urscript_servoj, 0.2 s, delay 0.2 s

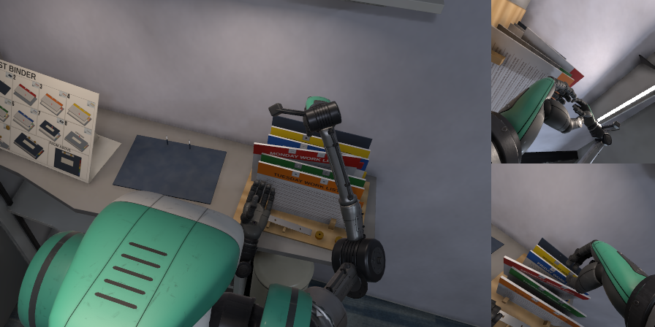R joints 68 27 -29 98 34 -99 27, 590 -170 1211, 17 0 -98, 98 7 17, 16, tips 12 31 123, 26 62 127, 5 62 126, -10 40 65, -22 39 58. L joints 49 5 -98 70 -86 -93 -72, 457 -72 1064, 17 -13 98, -98 -6 16, 42, tips 15 -18 124, 21 -75 126, 4 -75 125, -12 -76 122, -27 -78 109. Torso joints 317. Base. Camera -248 -171 2050, 62 12 -77, 25 -97 5
servoj([1.1898, 0.4702, -0.5066, 1.7048, 0.6004, -1.7263, 0.4699]) # right
rq_move(211) # right
set_thumb([0.012, 0.031, 0.123]) # right
set_index([0.026, 0.062, 0.127]) # right
set_middle([0.005, 0.062, 0.126]) # right
set_ring([-0.010, 0.040, 0.065]) # right
set_little([-0.022, 0.039, 0.058]) # right
servoj([0.8585, 0.0833, -1.7119, 1.2286, -1.5070, -1.6202, -1.2639]) # left
rq_move(144) # left
set_thumb([0.015, -0.018, 0.124]) # left
set_index([0.021, -0.075, 0.126]) # left
set_middle([0.004, -0.075, 0.125]) # left
set_ring([-0.012, -0.076, 0.122]) # left
set_little([-0.027, -0.078, 0.109]) # left
set_torso([0.317])
set_base([0.000, 0.000, 0.0000])

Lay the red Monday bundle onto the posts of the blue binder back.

servoj([1.0264, 0.5359, -0.4794, 1.7824, 0.5998, -1.6030, 0.4484]) # right
rq_move(215) # right
set_thumb([0.013, 0.032, 0.123]) # right
set_index([0.025, 0.062, 0.126]) # right
set_middle([0.006, 0.061, 0.125]) # right
set_ring([-0.010, 0.041, 0.065]) # right
set_little([-0.022, 0.040, 0.060]) # right
set_thumb([0.014, -0.018, 0.124]) # left
